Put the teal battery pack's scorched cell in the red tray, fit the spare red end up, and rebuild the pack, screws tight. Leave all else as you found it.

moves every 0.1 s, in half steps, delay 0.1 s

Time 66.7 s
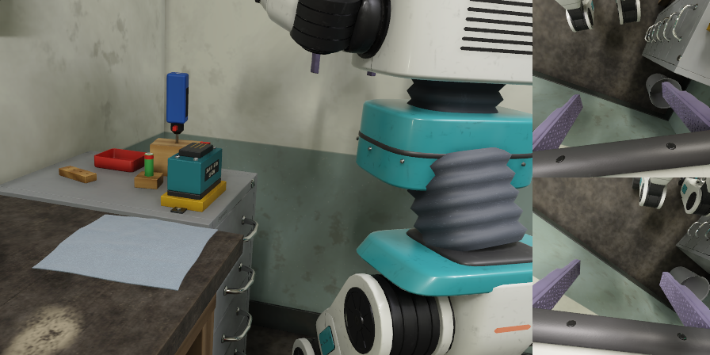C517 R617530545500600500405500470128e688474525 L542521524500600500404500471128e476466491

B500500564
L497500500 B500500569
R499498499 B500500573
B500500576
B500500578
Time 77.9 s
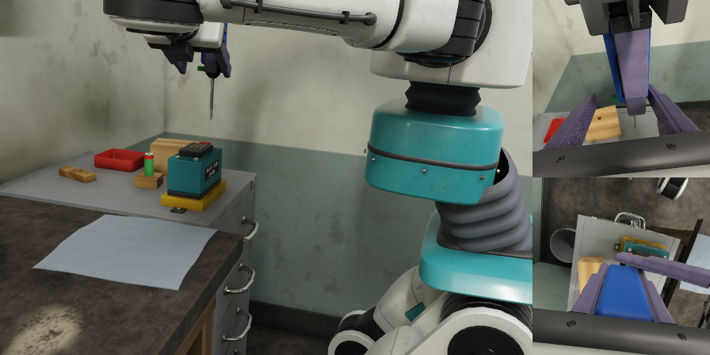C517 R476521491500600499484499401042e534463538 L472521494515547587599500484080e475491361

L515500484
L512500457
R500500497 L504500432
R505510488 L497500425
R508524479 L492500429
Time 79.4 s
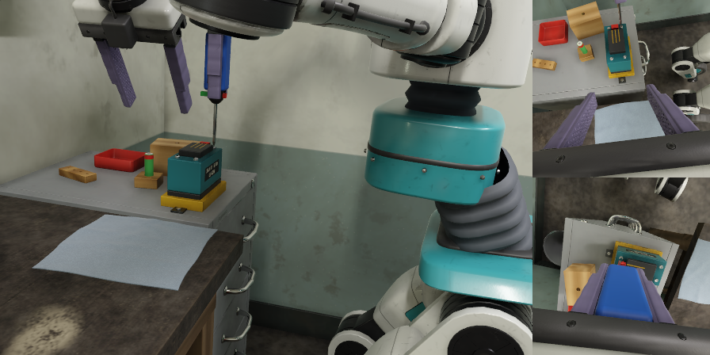C517 R479533485500600500484500401042e532468538 L459531425511588546597501477080e494489334

L477534429441502512500
L485536460440500514500e455476551
R499498501 L491530481451500512500e459476550
L495518491466500510500
L497510494
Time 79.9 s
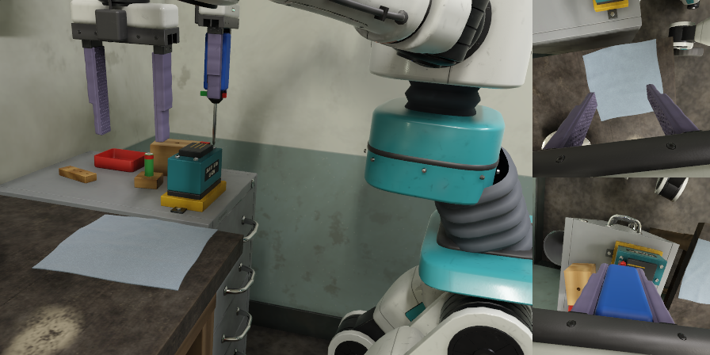C517 R478533485500600500484500401042e532468538 L455539414501600502597500476080e485484345

L499502499494500503500
hold
L501500501
R500500500
R500514500
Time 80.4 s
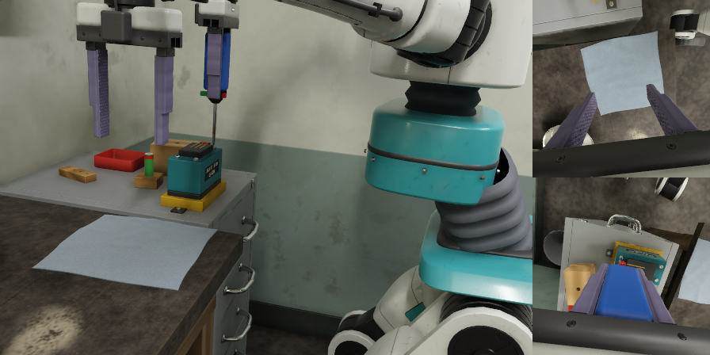C517 R478533485500600500484500401042e532468538 L455540414500600500597500476080e484484345

R500526500
R500526500
R500526500
R499526501500500500500 L497502500
hold
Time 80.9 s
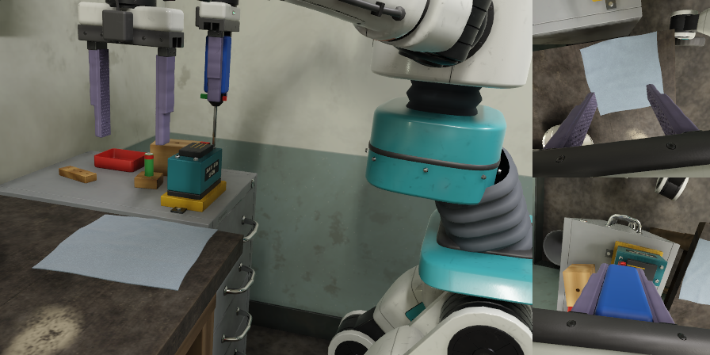C517 R479534485500600500484500401042e532469538 L456540414500600500597500476080e484484345

hold
hold
hold
R499526501
hold
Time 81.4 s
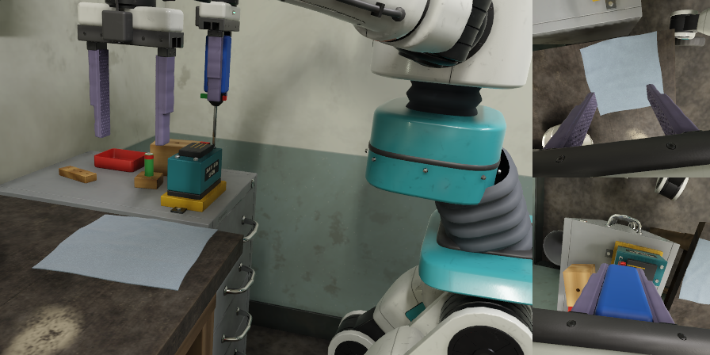C517 R479534485500600500484500401042e532469538 L456540414500600500597500476080e484484345

R499524501
hold
hold
hold
R499524501
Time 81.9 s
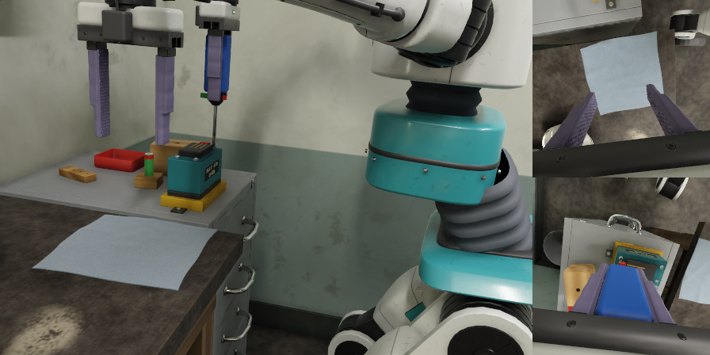C517 R479534485500600500484500401042e532469538 L456540414500600500597500476080e484484345

hold
hold
hold
hold
hold
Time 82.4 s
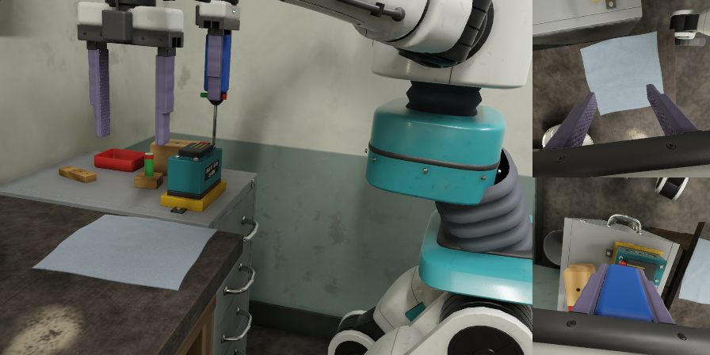C517 R479533485500600500484500401042e532468538 L456540414500600500597500476080e484484345

R499524501
hold
hold
hold
hold
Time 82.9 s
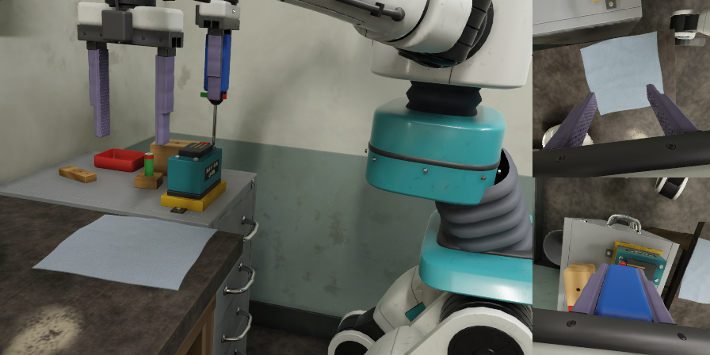C517 R479533485500600500484500401042e532468538 L456540414500600500597500476080e484484345

hold
hold
R500526503
hold
hold
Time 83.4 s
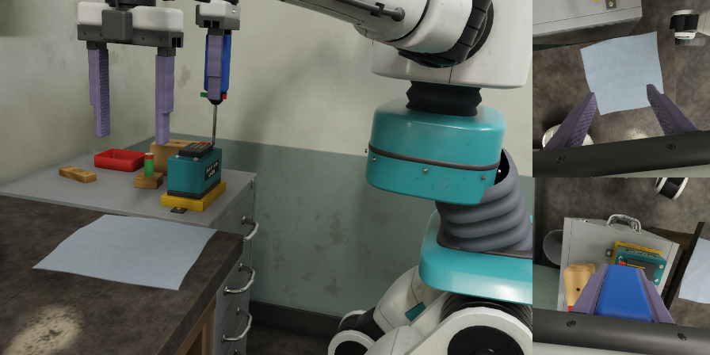C517 R479533485499600499484499401042e532468538 L456540414500600500597500476080e484484345

hold
R500510500
R499494501
R494476503
R484462503
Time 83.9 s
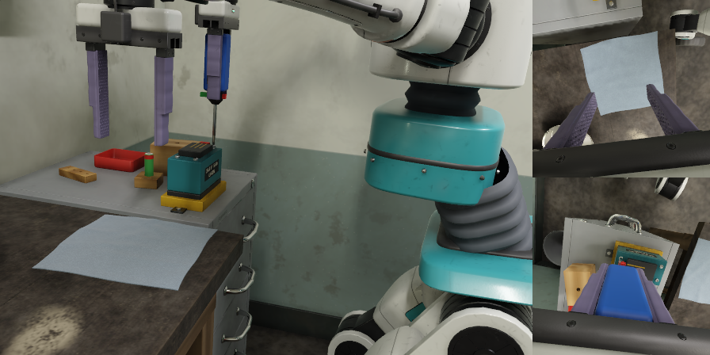C517 R478531486500600499484500401042e532468538 L455540414500600500597500476080e484484345

R464476508
R451502512
R464522508
R486526502
R500516500
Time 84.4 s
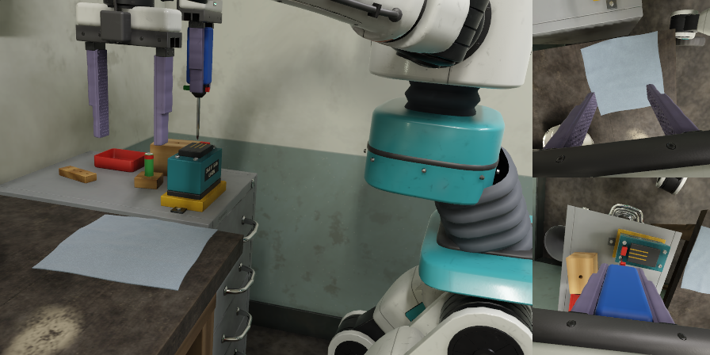C517 R470532487500600500484500401042e529470533 L455540414500600500597500476080e484484345

hold
hold
R500498500
R500500500
R500512500
R500524500
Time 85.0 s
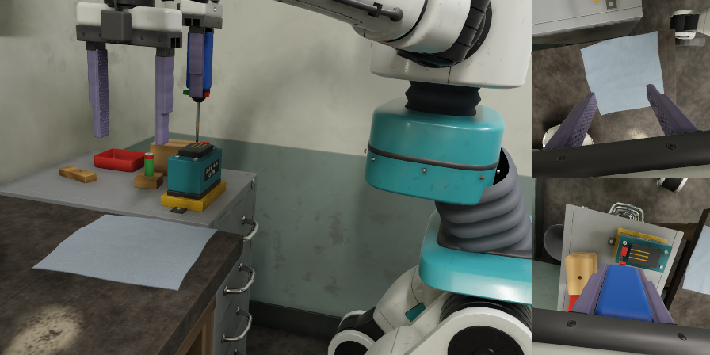C517 R470534487500600500484500401042e529470534 L455540414500600500597500476080e484484345

R500526500
R500528500
hold
R499528501
hold
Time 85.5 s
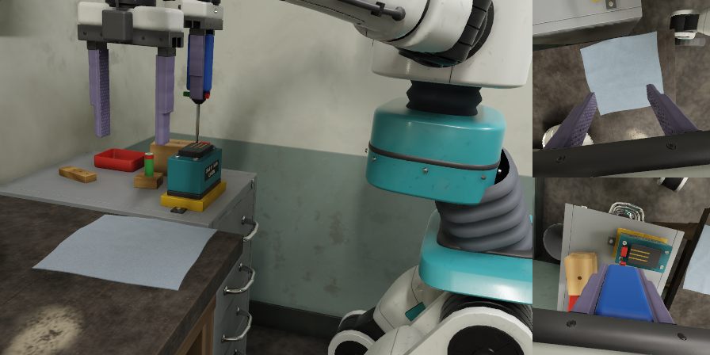C517 R470534487499600500484500401042e529471534 L456540414500600500597500476080e484484345

hold
hold
R499526501
hold
R500526500
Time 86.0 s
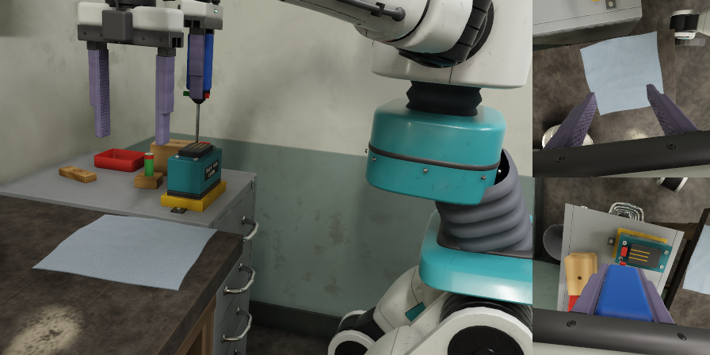C517 R470534487499600500484500401042e529471534 L456540414500600500597500476080e484484345

R499524501
hold
hold
R500524500
hold
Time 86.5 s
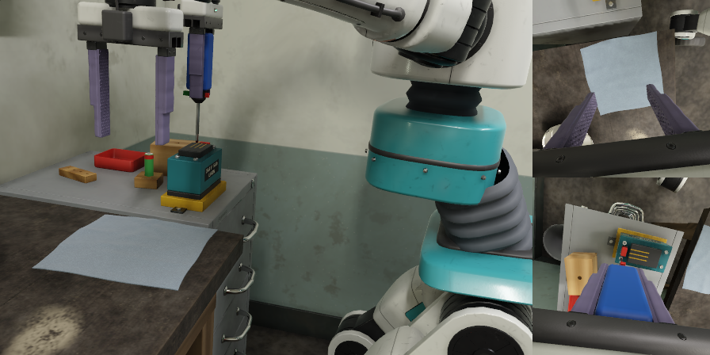C517 R470533487499600500484500401042e529470534 L456540414500600500597500476080e484484345

hold
hold
hold
hold
hold
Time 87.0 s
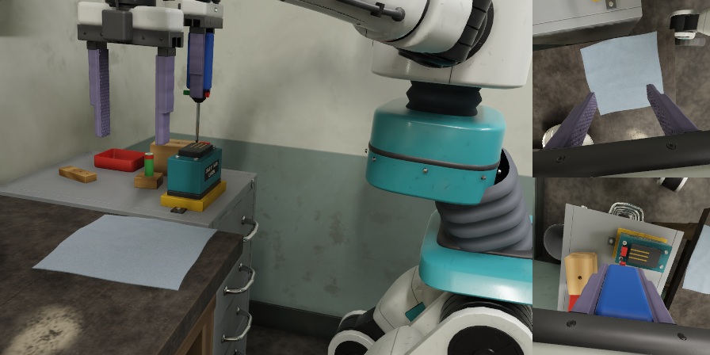C517 R470533487499600500484500401042e529470534 L456540414500600500597500476080e484484345

hold
hold
hold
hold
hold
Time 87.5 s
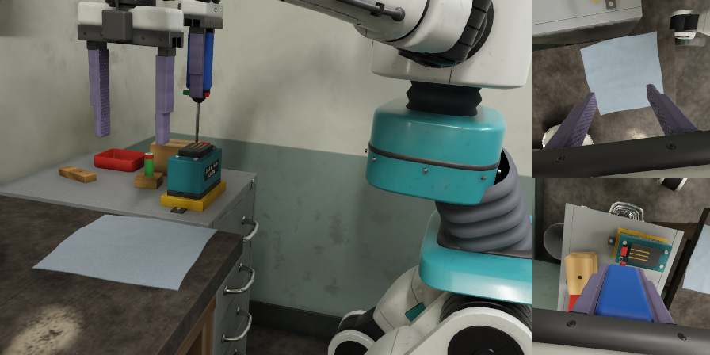C517 R470533487499600500484500401042e529470534 L456540414500600500597500476080e484484345

hold
hold
hold
hold
R499510501
